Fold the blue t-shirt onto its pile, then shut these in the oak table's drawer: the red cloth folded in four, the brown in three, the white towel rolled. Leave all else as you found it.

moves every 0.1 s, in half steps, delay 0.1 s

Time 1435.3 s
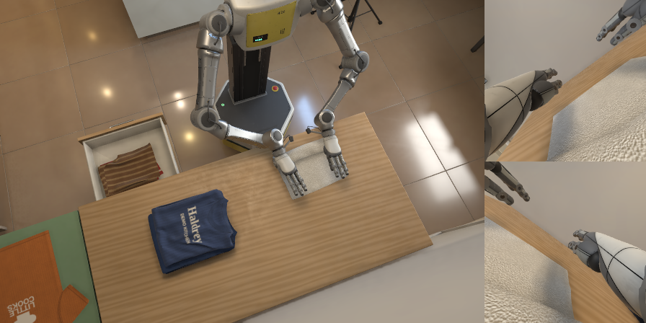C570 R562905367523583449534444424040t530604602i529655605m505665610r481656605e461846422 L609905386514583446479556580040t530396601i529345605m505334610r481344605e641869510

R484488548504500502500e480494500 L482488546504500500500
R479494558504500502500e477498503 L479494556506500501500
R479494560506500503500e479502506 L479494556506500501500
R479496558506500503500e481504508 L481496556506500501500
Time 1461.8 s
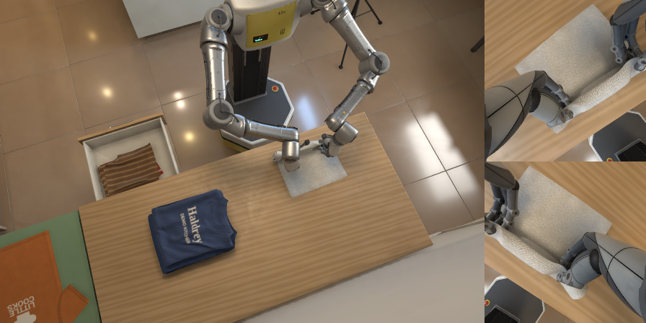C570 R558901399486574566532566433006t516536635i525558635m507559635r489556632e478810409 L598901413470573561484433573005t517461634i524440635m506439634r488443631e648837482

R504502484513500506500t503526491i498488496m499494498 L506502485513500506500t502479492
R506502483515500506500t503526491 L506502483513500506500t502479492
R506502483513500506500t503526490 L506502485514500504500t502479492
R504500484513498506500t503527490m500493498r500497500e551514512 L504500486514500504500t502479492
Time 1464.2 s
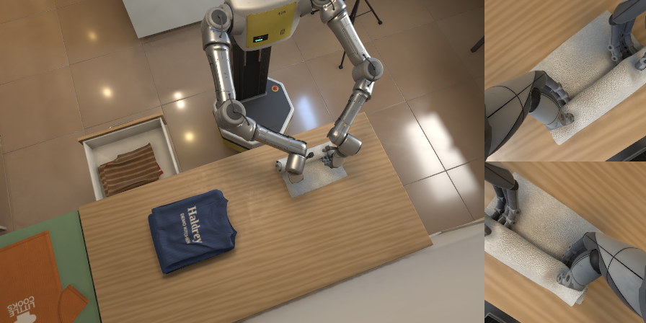C570 R563906386486576564533564431018t516534634i525568636m506569635r489568631e488814410 L603906401471576558483436575022t515469634i525431635m506430635r489431631e641837475

R498494504473500489500m501499501 L498494504473500491500m500501500
R498496504473500491500m501498500 L498496504473500491500
R498496504475500491500t499496500i500504500m500502500r500504500 L500498504475500493500t500503500i500497500m500498500r500497500
R497498506477500491500t499494500i500506500m500506500r500506500 L498498504477500493500t499506500i500494500m500495500r500494500
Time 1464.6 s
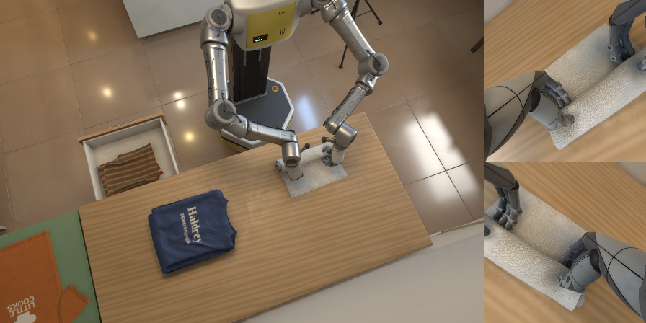C570 R563906385493588546537546419024t515531634i525570636m507571636r489571631e479810409 L603906400477588541479454586025t515470634i525429635m506429635r489428631e648838482

R498498504479500491500 L498498504479500493500t499507499i500495500m500495500
R500498504481500492500i500503500e484510502 L498498504479500493500t499506499
R498498504479500491500 L500498504479500493500
R498498504479500491500 L500498504479500493500
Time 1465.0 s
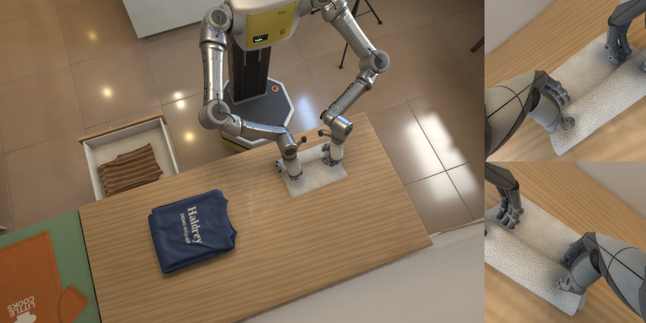C570 R563906385498595531540529413035t514525634i525576636m507577636r489577631e474811409 L603906400482595525477471593036t514476634i525424635m506424636r489423631e651841489

R498498504485500494500 L498498504485500494500
Lt500501501
L500500502498500500500t500500501
hold
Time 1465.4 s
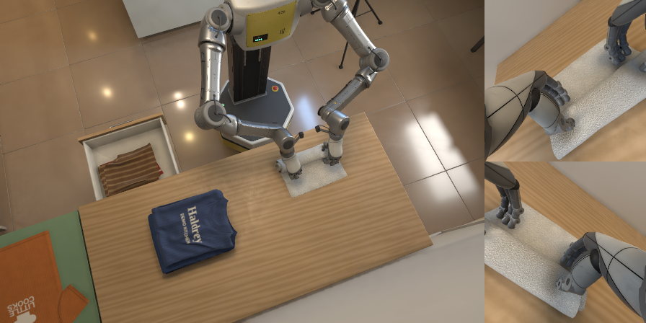C570 R563906385502598520541517410035t514525634i525576636m507577636r489577631e470814409 L603905400486598515476482596038t514478634i525424635m506424636r489422631e652844492

R500498502 Lt500499500
Lt500499500
R500492502498500500500t500498500i500502500m500502500r500502500 L500492502t500501500i500498500m500498500r500498500
R500482502496500498500 L500482502496500498500
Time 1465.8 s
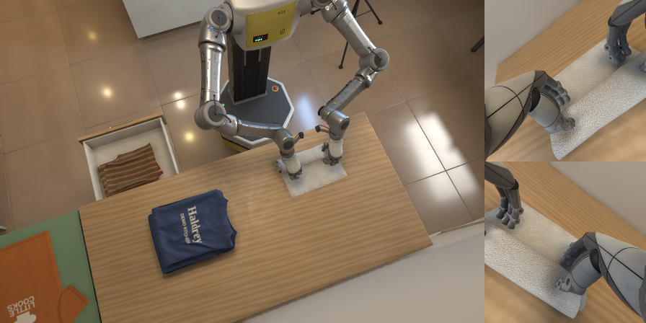C570 R563906385502598520541518410036t514525634i525576636m507577636r489577631e470814409 L603905400486598514476483596036t514476634i525424635m506424636r489422631e652844493

R498476502494500497500 L500476502494500497500
R498474502494500497500 L498474504494500497500
R500474502494500497500 L498474502494500499500t500499500
R500474500494500499500 L498474502494500499500
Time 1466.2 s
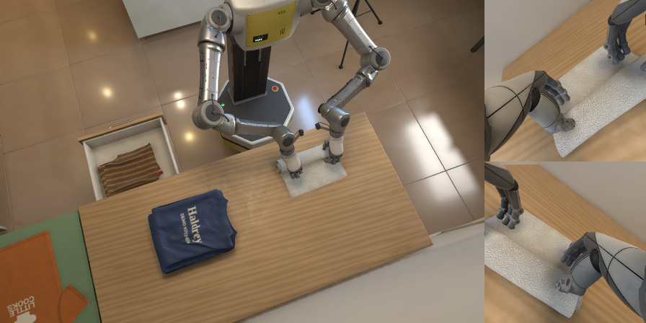C570 R563901385504599516541513410039t514523634i525578636m507579636r489579631e468813409 L603901400488599510476487596039t514478634i525422635m506422636r489421631e654843494

R497478506492500499500t499497500i500503500m500503500r500503500e500490498 L497478508494500497500t500503500i500497500m500497500r500497500
R494486517488500497500t499494500i500506500m500506500r500507500e490500501 L494486517491500495500t499507500i500493500m500493500r500494500
R491492527487500494500t499493500i500507500m500507500r500507500 L491490525487500494500t499507500i500493500m500493500r500493500
R489494529487500494500 L489492529485500494500t499505500e509512525
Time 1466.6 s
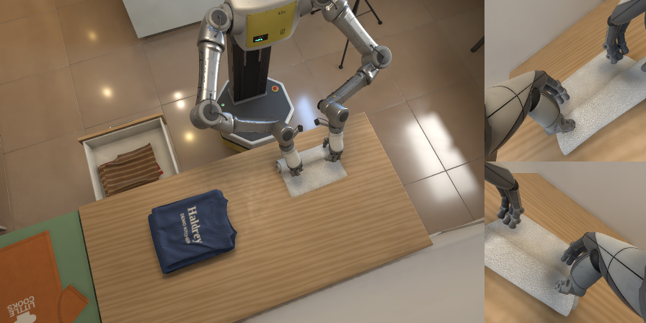C570 R562897387507600507541504409049t513518634i525584636m507584636r489585631e465812410 L602897402490600502476495597050t513482634i525416635m507416636r489415631e656844497

R489492527487500494500 L489492527484500496500
R489494527485500494500 L491494527484500496500
R491494527484500496500 L491494527485500494500
R491496527486500496500 L491494527485500494500
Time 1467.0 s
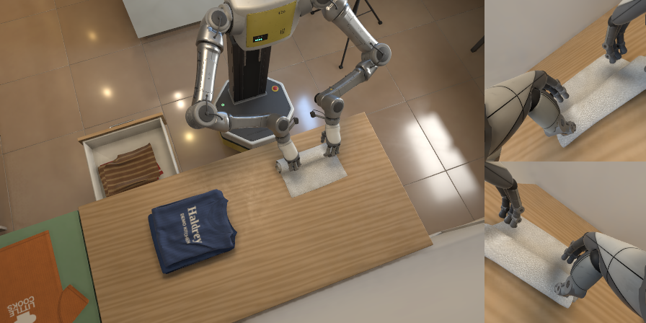C570 R560895392511599496541492409054t513516634i525586636m507586636r489586631e460817411 L600895407494599490476508597054t513484634i525414635m507414636r489413631e657848504

R493500523485498494500t500497500i500503500m500502500r500503500 L491498521485500494500t500502500i500497500m500497500r500498500
R494510515483500492500t499494500i500506500m500506500r500506500e495532509 L494508513483500494500t499506500i500494500m500494500r500494500
R497516510481500494500t499491500i500509500m500509500r500509500e499534510 L497518508481500494500t499509500i500491500m500491500r500491500
R499518508481500494500t499492500i500508500m500508500r500508500e499540512 L497520506481500494500t499508500i500492500m500492500r500492500
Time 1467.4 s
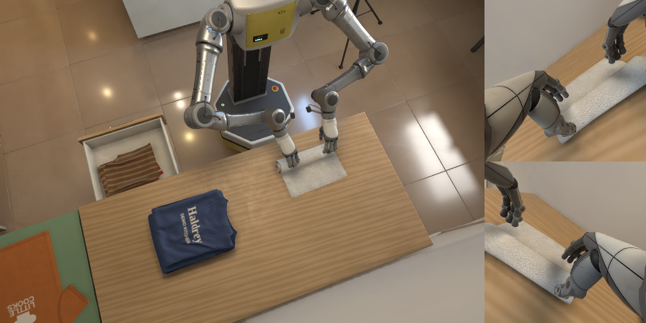C570 R559896395515598485540480411061t512512634i525590636m507590636r489590631e459821412 L599896410498598479476520595061t512488634i525410635m507410636r489409631e657852508

R499518506479500491500e501540512 L497518506481500494500
R497518506479500493500 L497518508479500493500
R497518508481500494500 L497518508479500493500
R497518508481500492500 L497518506481500494500
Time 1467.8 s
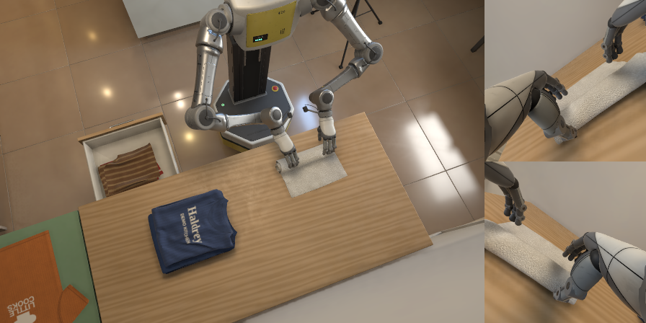C570 R560900395520593470539464415074t511506634i525596636m507596636r489597631e459829415 L599900410503593464478536591074t511494634i525404635m507404636r489403631e654859515

R497520506479500491500 L499518506481500492500e485522522
R497520506479500493500 L497518506479500491500e485522522
R498514504485500494500t501503500i500498500m500497500r500496500 L498516504482500496500t500498500i500504500m500504500r500503500
R498508500492500497500t501507500i500494500m500493500r500493500 L500510502t501494500i500507500m500507500r500507500
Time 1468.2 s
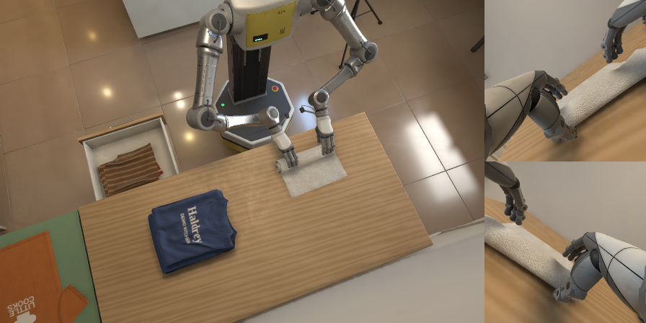C570 R559904396525587456537450422074t511506634i525596636m507596636r489597631e459838418 L599903411508587451480550584074t511494634i525404635m507404636r489403631e651865520

R500504498496500500500t502510500i500491500m500490500r500490500 L500504498496500498500t501491500i500510500m500510500r500510500
R500504498498500500500t501504500i500491500m500495500r500495500 L500504496t502491500i500505500m500505500r500505500
R500504498t501504500i500496500m500495500r500495500 L500504498498500500500t501497500i500505500m500505500r500505500
R500504498498500498500t500499500i500500499m500499500r500497500 L500502498t500497500
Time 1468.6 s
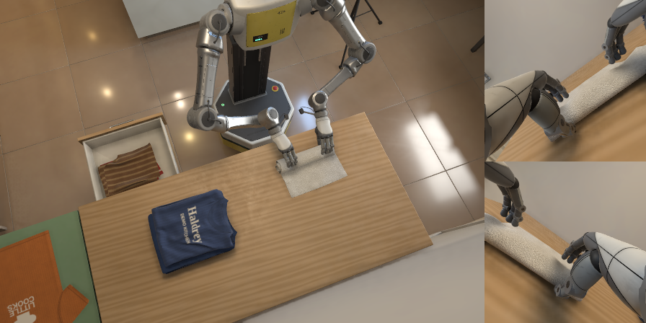C570 R559905395525585454536447423057t513514634i525587636m507588636r489588631e459840419 L599905410509585448481553583056t513485634i525413635m507413636r489412631e649866522

R500502498496500498500t500506499i500498499m500497499r500494500 L500502498498500500500r500505500
R500502498t500501500i500498500r500499500 L500502498496500500500t500491499i500506499m500503499r500506500
R500504498498500500500t501503500i500495500m500496499r500497500 L500502500496500500500t500499500i500503500m500503500r500502500
R500502500496500500500t501504500i500493500m500493500r500495500 L500504500496500498500t501497500i500505500m500506500r500504500
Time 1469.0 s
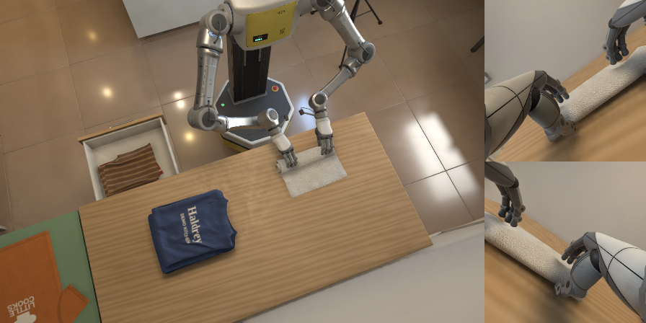C570 R560906394526584452536446424052t513517634i525585635m507585635r489584631e460841420 L600906409510584446481554582047t513481634i525418635m506416635r489418631e649867522

R500502500494500499500t501508500i500490500m500490500r500495500 L498502500496500498500t501496500i500504500m500508500r500505500
R498502500494500497500t502511500i500496500m500496500r500495500 L498502502494500499500t501492500i500505500m500505500
R498502502494500497500t501505500i500496500m500496500r500495500 L500502502494500497500t501496500i500504500m500505500r500505500
R498502502494500497500t500503500i500497500m500497500r500495500 L500502500494500497500t501496500i500504500m500504500r500504500
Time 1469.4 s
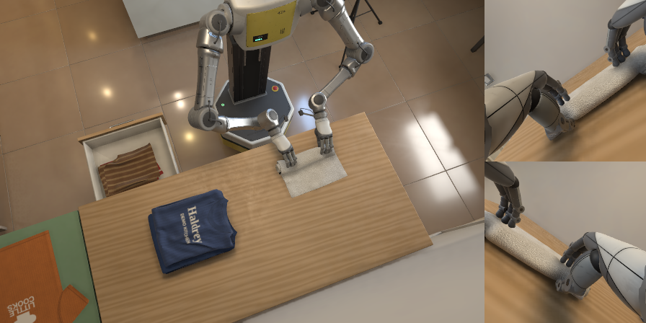C570 R560907394527582449535442426035t514525634i525577635m507577635r489578631e460842421 L600907409511582444481557580037t514476634i525423635m506423635r489423631e648868523

R500502500496500498500t500499500i500499500m500499500 L500502500t500499500i500501500m500501500
R500502500496500500500t500507499i499497500m500499500r500496500 L500502500496500500500t501492498i500504499m500502499r500505500
R500502500496500500500t501516496i499492498m500497499r500496500 L500500500494500499500t501484496i499508498m500504498
Rt502521494i499489497m500494498 Lt502479494i499511497m500507498
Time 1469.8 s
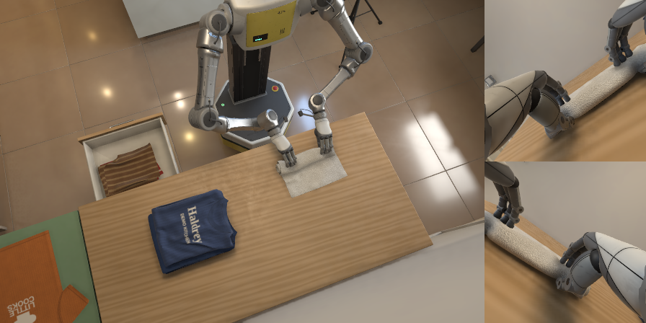C570 R560907394528580446534440428029t515529633i524574635m507575635r489573631e460844421 L600907409511580441482560578029t515472633i525426635m506426635r489428631e647869524

Rt501516496i499491498m500494499r500497500 Lt501483496i499509498r500502500
Rt499506499r500497500 Lt500491498r500503500
Rt499500501i500498500m500498500r500497500 Lt499497500i500504500m500503500r500504500
Rt498498501i500499500r500497500 Lt499501501i500502500
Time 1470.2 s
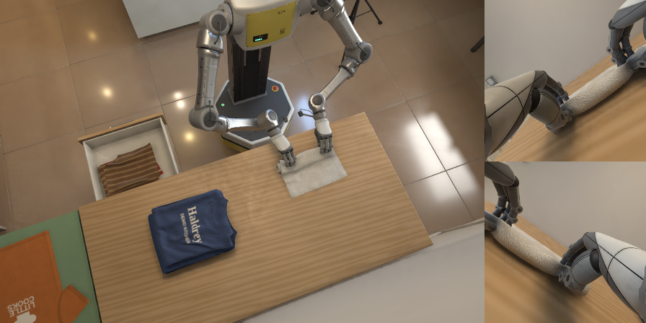C570 R560908393528579446534439428011t517542631i524567634m507570634r489569631e460844422 L600907408512579440482561577012t517459631i524432634m507430634r489431632e647870524

Rt498496501i501500500m500499500r500497500 Lt499502501m500502500r500503500
R498498502498500500500t499501500i500498500m500497500e504496497 L500500502t499497500i500504500m500503500r500503500
R498500502496500498500t500509497i500494498m500496499 L500502502498500498500t500489496i499508498m500505498
R500502502494500497500t501514496i499492498m500495499 L500502502494500497500t501485495i499509497m500506498r500503499
